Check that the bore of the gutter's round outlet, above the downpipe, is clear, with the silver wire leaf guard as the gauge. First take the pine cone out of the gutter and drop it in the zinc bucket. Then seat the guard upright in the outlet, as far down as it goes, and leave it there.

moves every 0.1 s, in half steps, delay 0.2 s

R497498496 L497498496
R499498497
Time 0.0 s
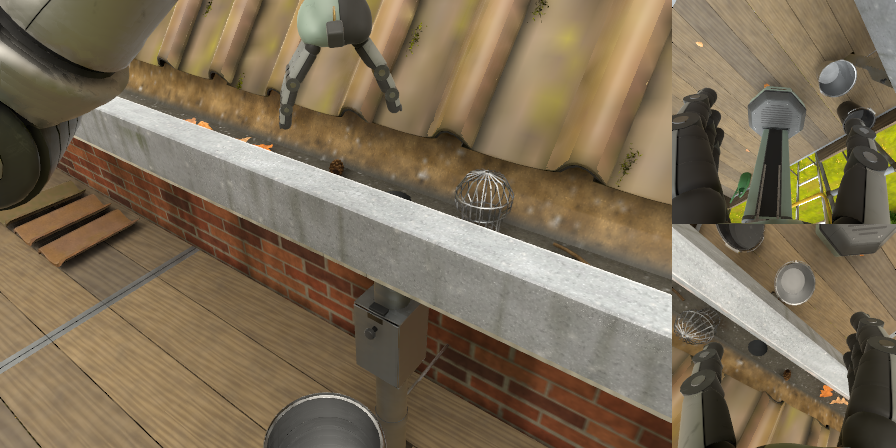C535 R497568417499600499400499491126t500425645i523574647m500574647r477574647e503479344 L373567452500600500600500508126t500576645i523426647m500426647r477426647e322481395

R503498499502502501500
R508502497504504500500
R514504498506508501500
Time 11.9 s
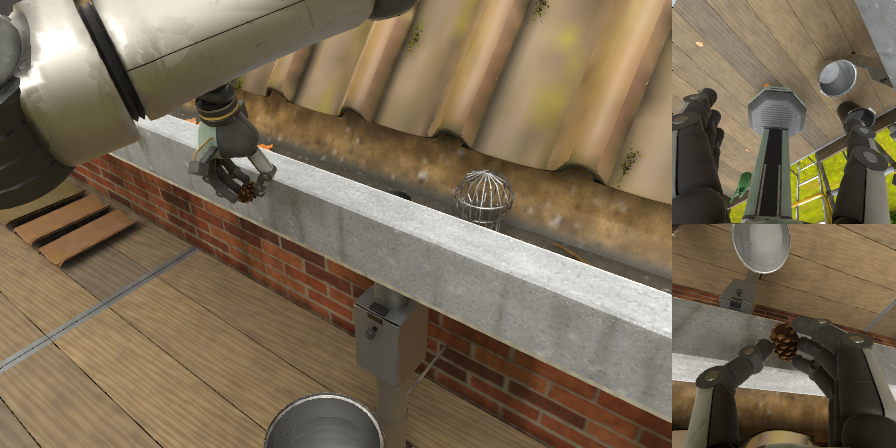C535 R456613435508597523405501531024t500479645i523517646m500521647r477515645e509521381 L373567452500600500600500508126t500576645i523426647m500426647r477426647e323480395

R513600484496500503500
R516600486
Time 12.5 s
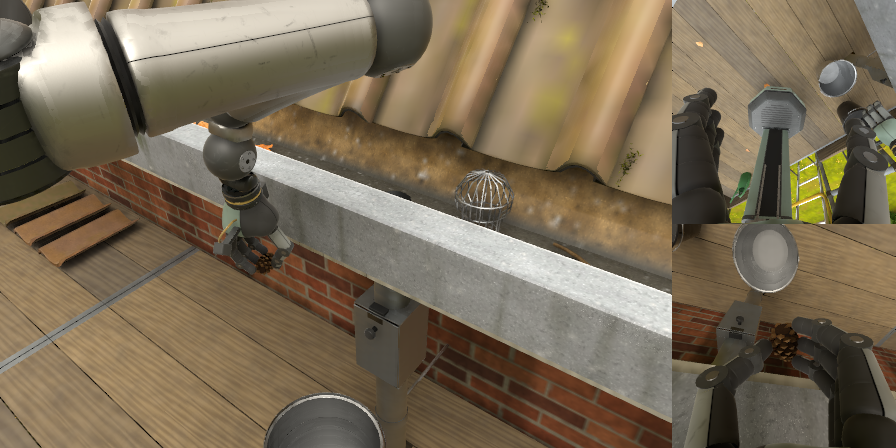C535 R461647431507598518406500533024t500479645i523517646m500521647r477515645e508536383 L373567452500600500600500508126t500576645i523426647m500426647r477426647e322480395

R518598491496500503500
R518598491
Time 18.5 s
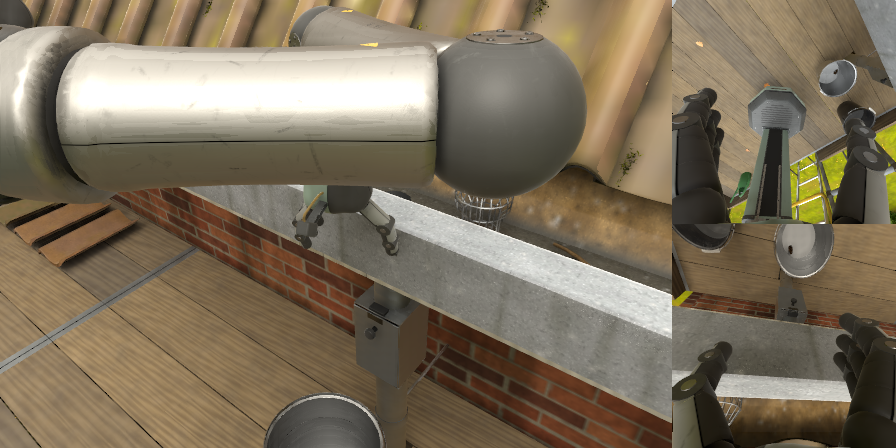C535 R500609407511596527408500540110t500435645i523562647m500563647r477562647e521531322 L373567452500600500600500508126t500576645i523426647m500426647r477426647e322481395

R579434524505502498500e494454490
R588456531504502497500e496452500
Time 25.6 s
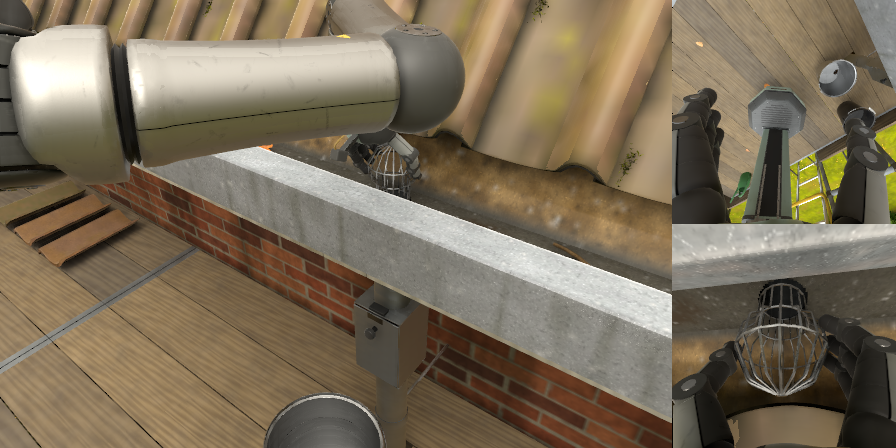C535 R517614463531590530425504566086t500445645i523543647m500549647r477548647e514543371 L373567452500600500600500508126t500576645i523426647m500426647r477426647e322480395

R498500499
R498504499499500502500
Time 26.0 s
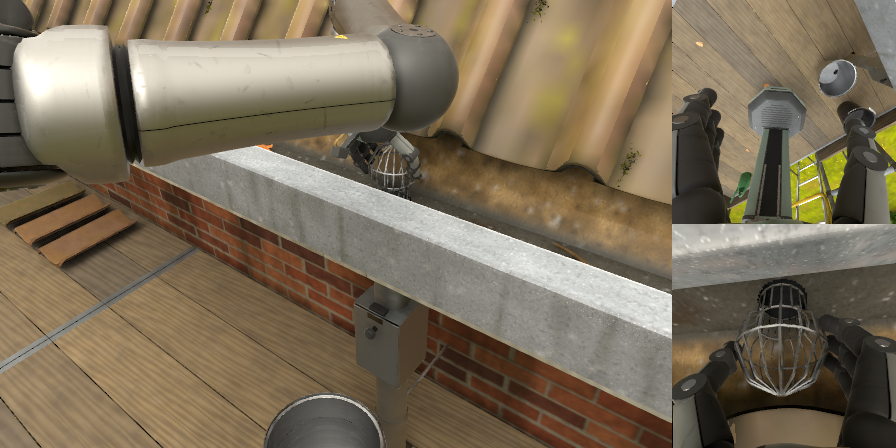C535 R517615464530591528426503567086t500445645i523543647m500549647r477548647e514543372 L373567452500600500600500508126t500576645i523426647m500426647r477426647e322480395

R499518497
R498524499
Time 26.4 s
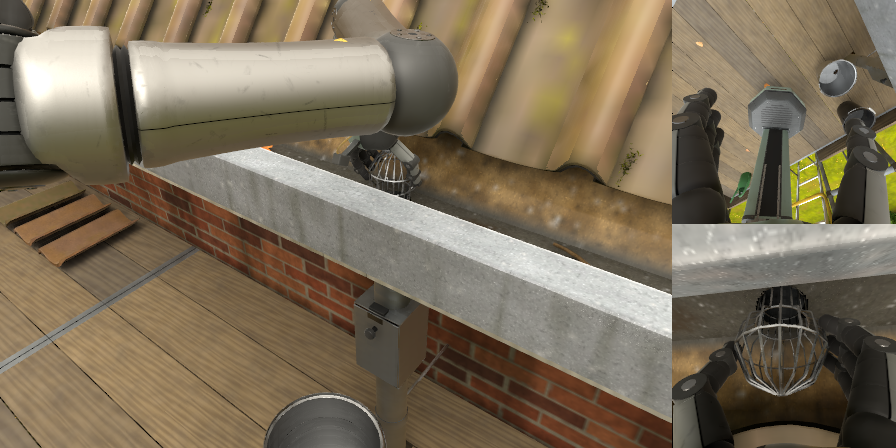C535 R517620464529591528426503567086t500445645i523543647m500549647r477548647e514545372 L373567452500600500600500508126t500576645i523426647m500426647r477426647e322480395

R499518497
R498512499
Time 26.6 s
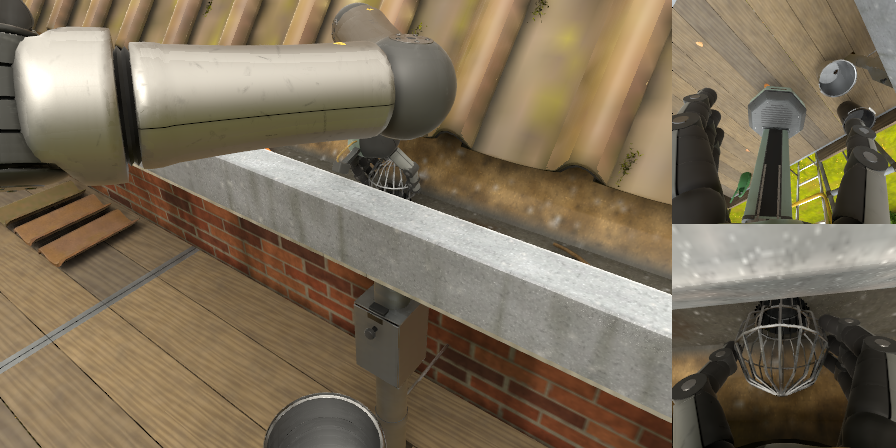C535 R517624464529592528426503567086t500445645i523543647m500549647r477548647e513546372 L373567452500600500600500508126t500576645i523426647m500426647r477426647e322480395

R499508497
R499502497
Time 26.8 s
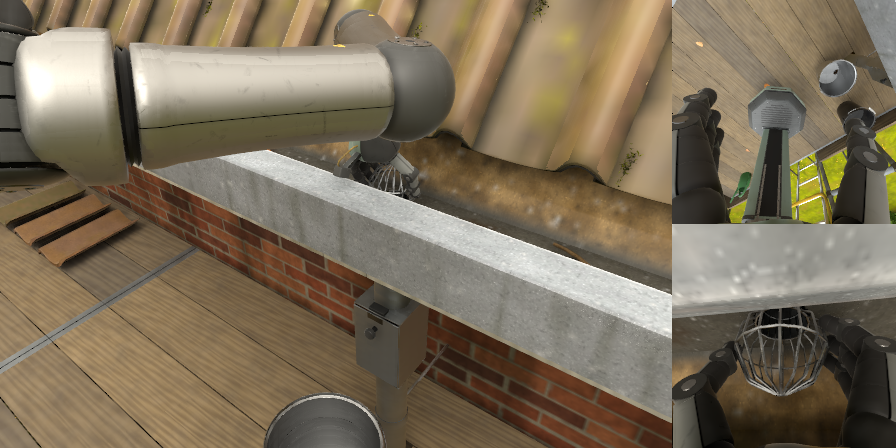C535 R517625464528592528425503567086t500445645i523543647m500549647r477548647e513546372 L373567452500600500600500508126t500576645i523426647m500426647r477426647e322480395

hold
hold
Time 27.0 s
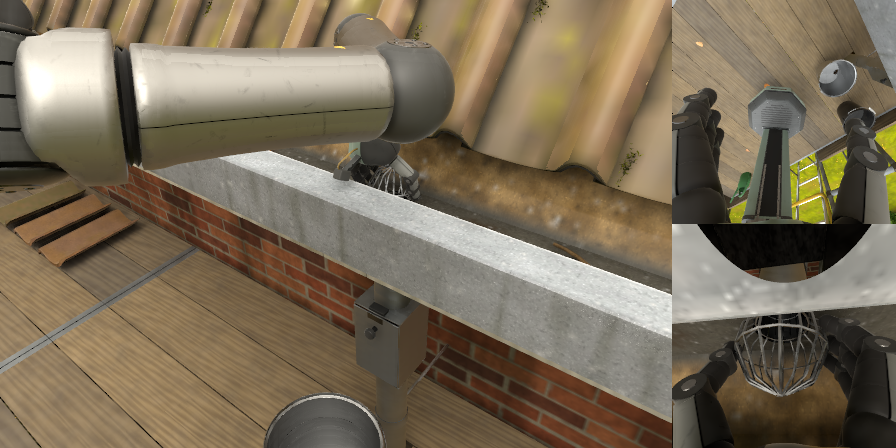C535 R517626464528592528425503567086t500445645i523543647m500549647r477548647e513546372 L373567452500600500600500508126t500576645i523426647m500426647r477426647e322480395

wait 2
Rt500507501i500497500m500496500r500496500
R499496497t500500501i500499500m500500501r500500501
Rt500499500i500501500m500501500r500501500
R498496499
Rt500500499i500501500m500501500r500501500
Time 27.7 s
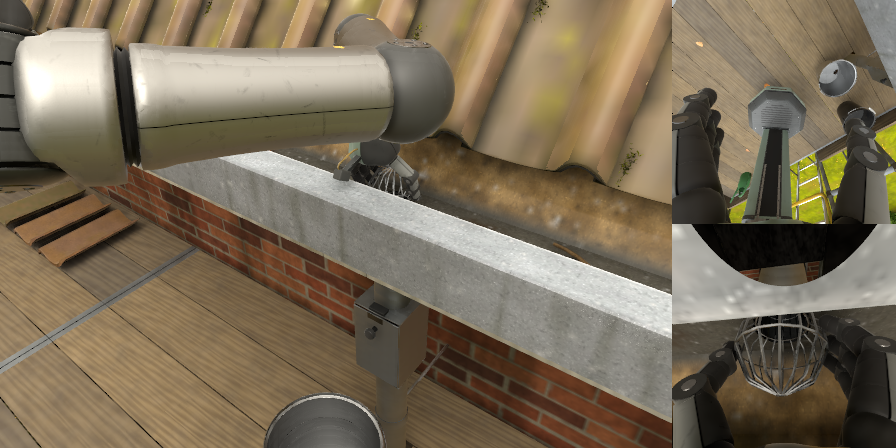C535 R517626464529592528425503567088t500444645i523543647m500550647r477549647e513546372 L373567452500600500600500508126t500576645i523426647m500426647r477426647e322480395

R496494498t500499500i500502500m500501500r500501500
R496486496t500495500i500506500m500505500r500505500
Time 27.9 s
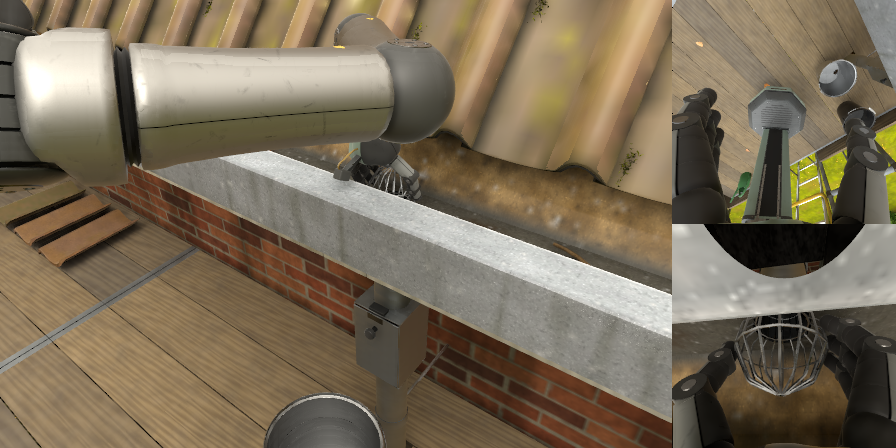C535 R517626464529592528425503567089t500443645i523544647m500550647r477549647e513546372 L373567452500600500600500508126t500576645i523426647m500426647r477426647e322480395

R495476493t500494500i500513500m500508500r500508500
R492466489t500493500i500515500m500510500r500511500
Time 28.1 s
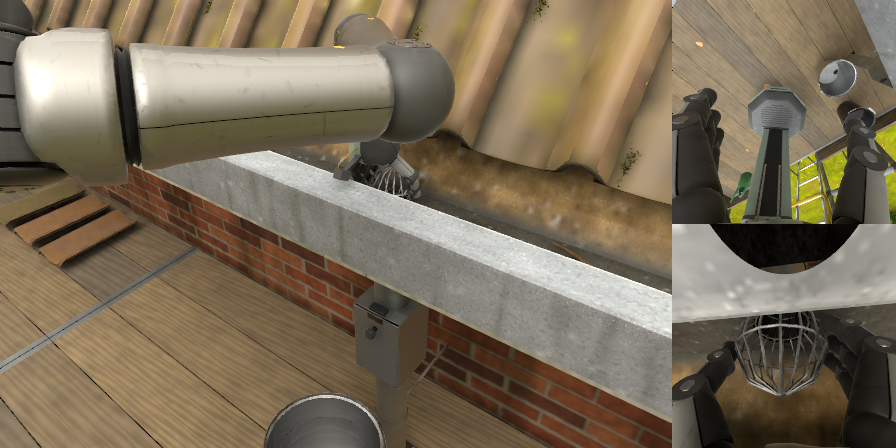C535 R517625464528592528426503567091t500443645i523545647m500551647r477550647e513546372 L373567452500600500600500508126t500576645i523426647m500426647r477426647e322480395

R488458487t500497500
R484450483m500503500
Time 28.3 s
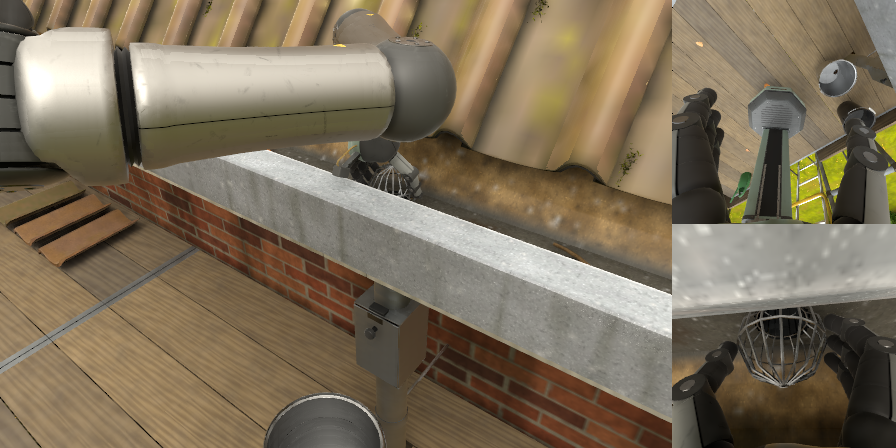C535 R516623463529592528425503567100t500439645i523553647m500556647r477555647e514545372 L373567452500600500600500508126t500576645i523426647m500426647r477426647e322480395

R481444479
R483446480e503480499
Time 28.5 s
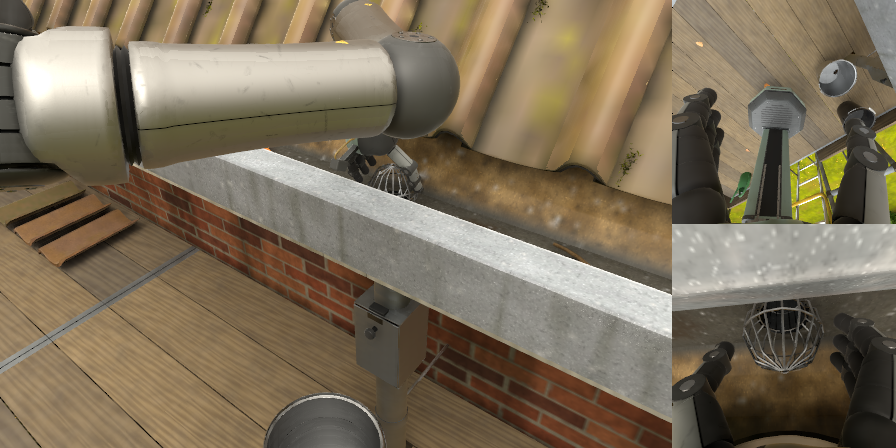C535 R515618462529592528425503567106t500437645i523560647m500561647r477560647e514543371 L373567452500600500600500508126t500576645i523426647m500426647r477426647e322480395

R484456483e504466500
R482460482e504458500
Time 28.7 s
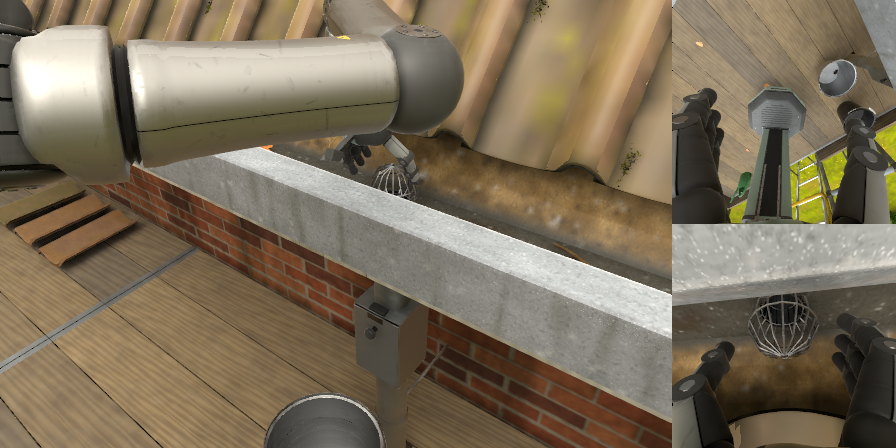C535 R513612460529592528425503567106t500437645i523561647m500561647r477561647e515541370 L373567452500600500600500508126t500576645i523426647m500426647r477426647e322480395

R485462481e504458497 Le506502501
R482462482501500498500e503460495 Le508502502
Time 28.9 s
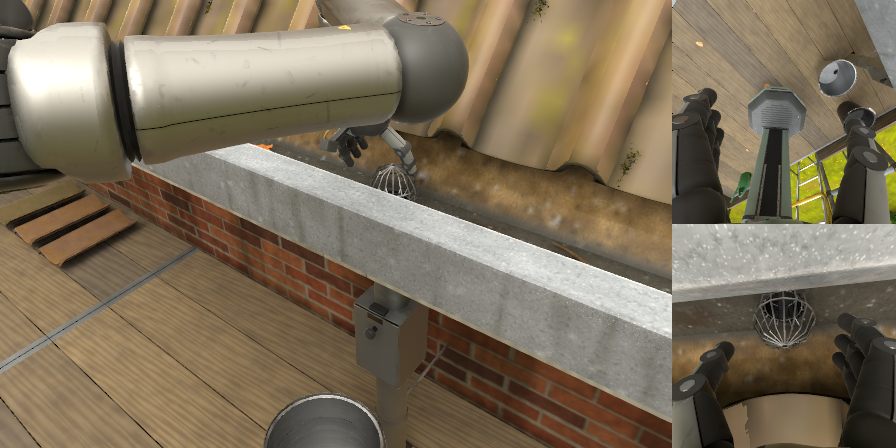C535 R512607458529592528425503567106t500437645i523561647m500561647r477561647e516536369 L373567452500600500600500508126t500576645i523426647m500426647r477426647e322481395

R482460482504500496500e503464490 Le508502502
R483460480507500495500e502468487
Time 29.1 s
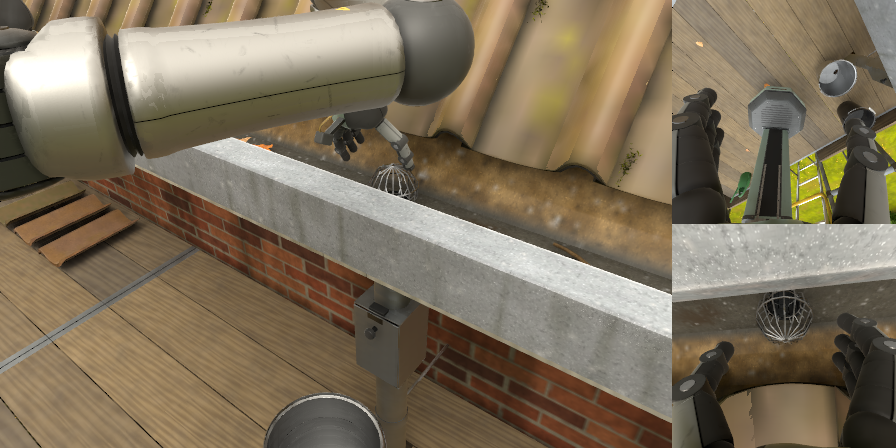C535 R511603456529591528425503567106t500437645i523561647m500561647r477561647e516532368 L373567452500600500600500508126t500576645i523426647m500426647r477426647e322480395

R480460481507500495500t500501500e501466489
R480462481506500496500e499466493
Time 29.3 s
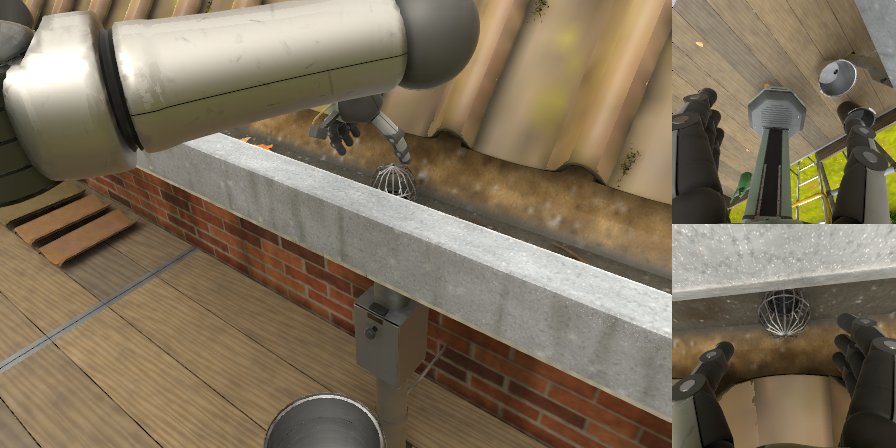C535 R509600455531590529425504567106t500437645i523561647m500561647r477561647e517530367 L373567452500600500600500508126t500576645i523426647m500426647r477426647e323480395

R480460481506500496500e499460488
R482460482507498495500e496456489
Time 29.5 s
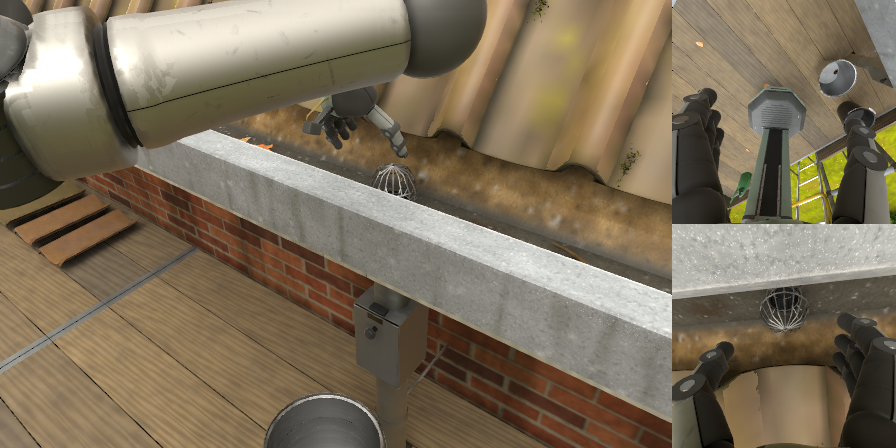C535 R507595452533589533426503567106t500437645i523561647m500561647r477561647e517525364 L373567452500600500600500508126t500576645i523426647m500426647r477426647e323480395

R482456482505498494500e496456491
R484462483505500494500e496464494
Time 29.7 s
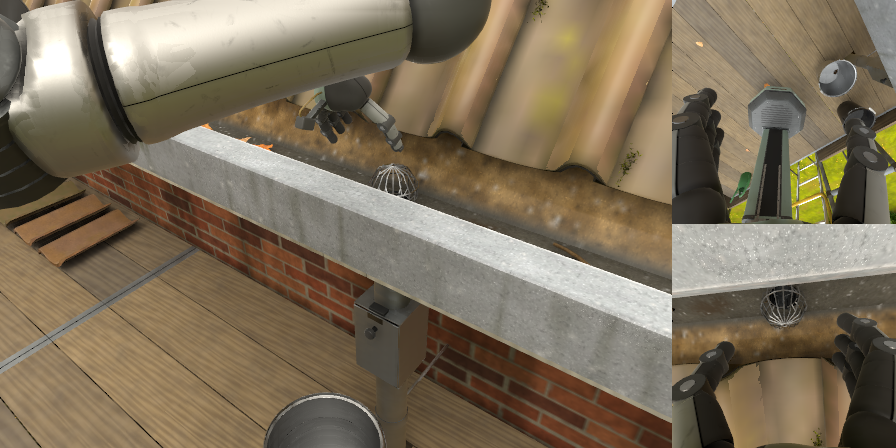C535 R506591451534587535426503567106t500437645i523561647m500561647r477561647e517521363 L373567452500600500600500508126t500576645i523426647m500426647r477426647e323481395

R488472485504502496500e495468497
R491482491e496478500
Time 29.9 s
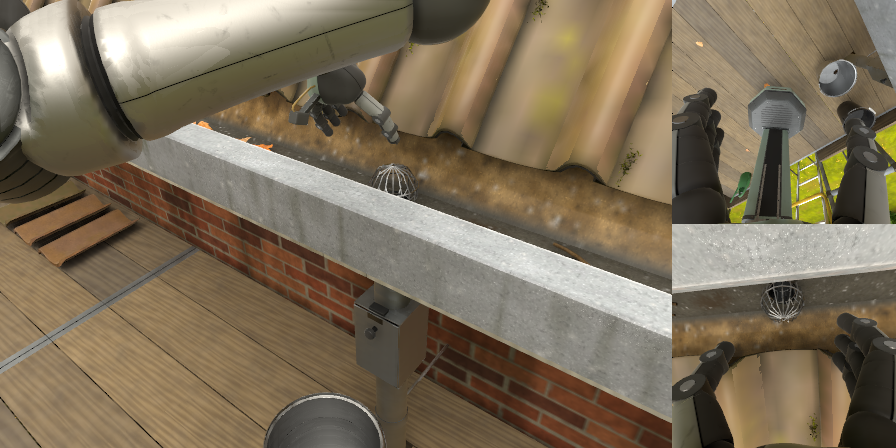C535 R504586449536586537425503566106t500437645i523561647m500561647r477561647e517517361 L373567452500600500600500508126t500576645i523426647m500426647r477426647e323480395

Re499494502
hold
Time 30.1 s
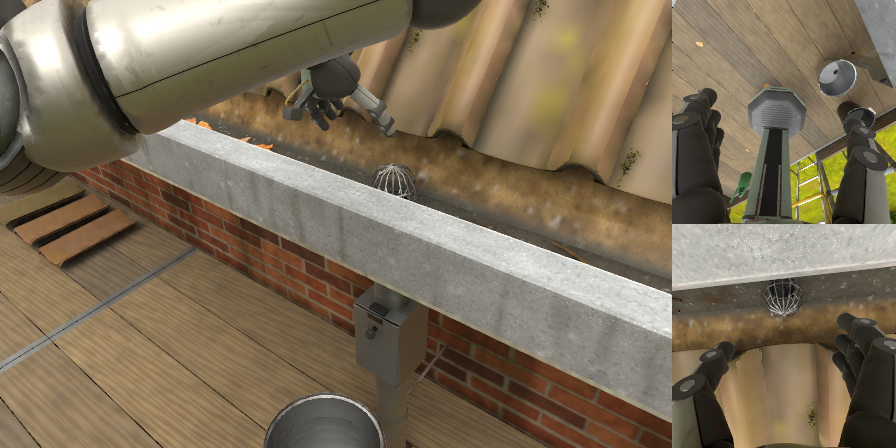C535 R504584447538584538426503567106t500437645i523561647m500561647r477561647e517515361 L373567452500600500600500508126t500576645i523426647m500426647r477426647e323480395

hold
hold
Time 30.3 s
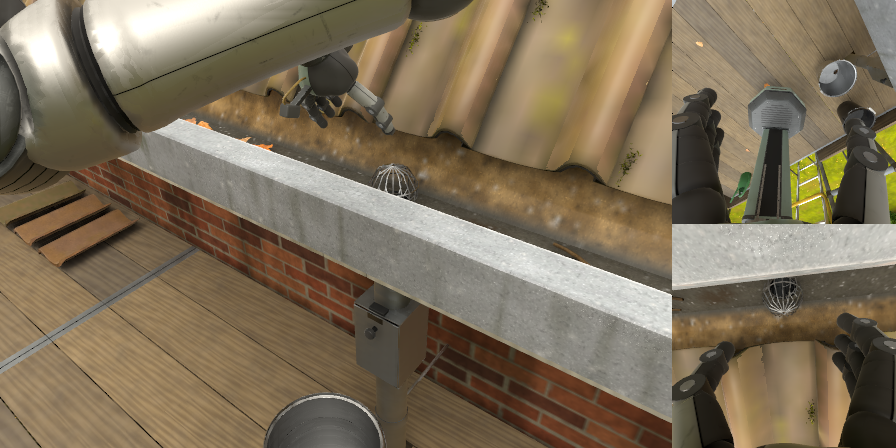C535 R503584447538584538426503567106t500437645i523561647m500561647r477561647e517515361 L373567452500600500600500508126t500576645i523426647m500426647r477426647e323480395

hold
hold
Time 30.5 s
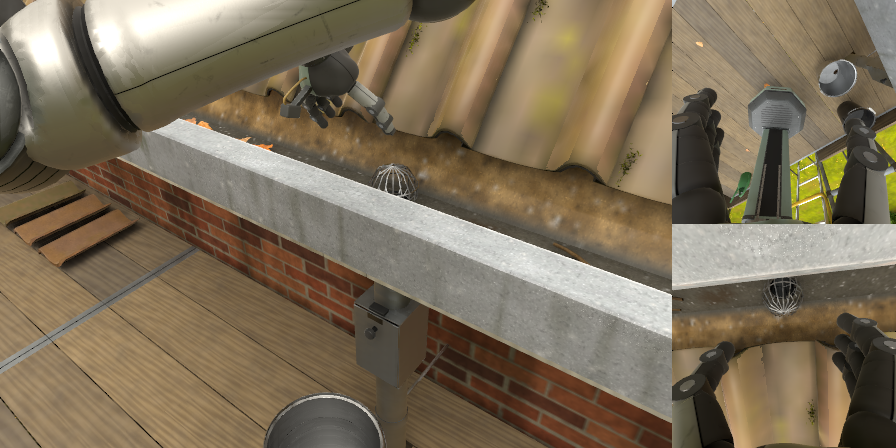C535 R503584447538584538426503567106t500437645i523561647m500561647r477561647e517515361 L373567452500600500600500508126t500576645i523426647m500426647r477426647e323480395

hold
hold
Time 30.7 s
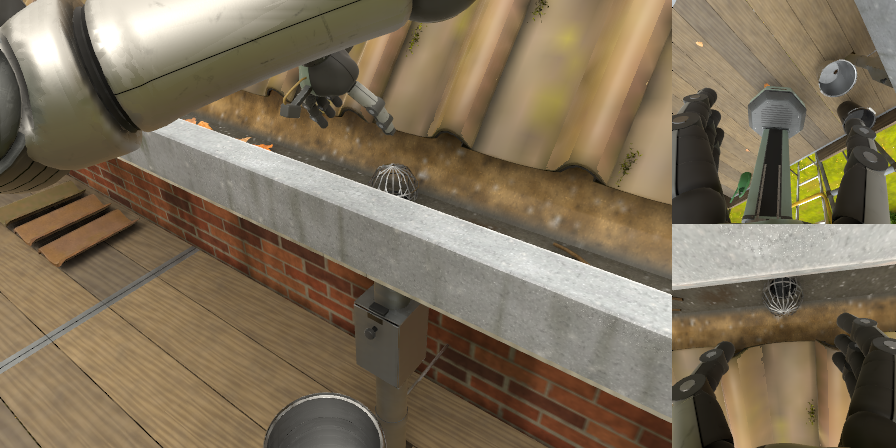C535 R503584447538584538426503567106t500437645i523561647m500561647r477561647e517515361 L373567452500600500600500508126t500576645i523426647m500426647r477426647e323480395

hold
hold
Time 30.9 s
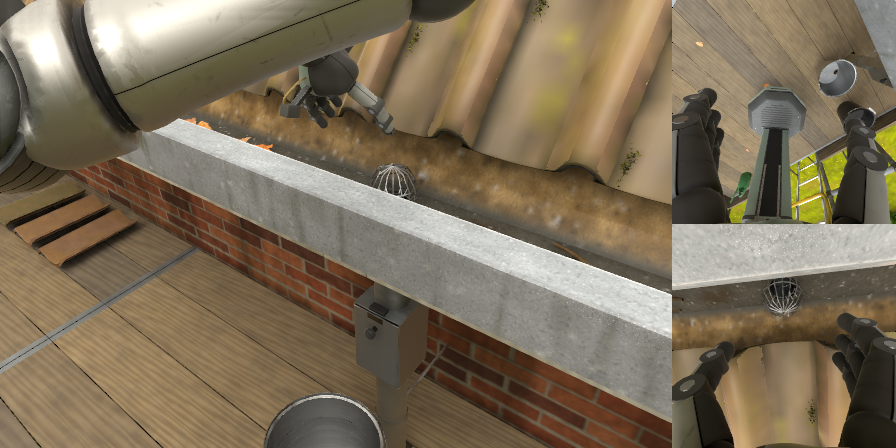C535 R503584447538584538426503567106t500437645i523561647m500561647r477561647e517515361 L373567452500600500600500508126t500576645i523426647m500426647r477426647e323480395

hold
hold
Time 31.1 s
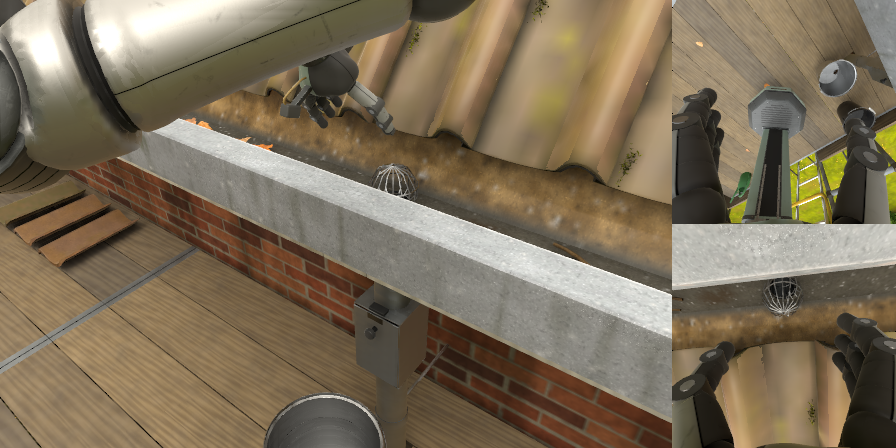C535 R503584447538584538426503567106t500437645i523561647m500561647r477561647e517515361 L373567452500600500600500508126t500576645i523426647m500426647r477426647e323480395

done
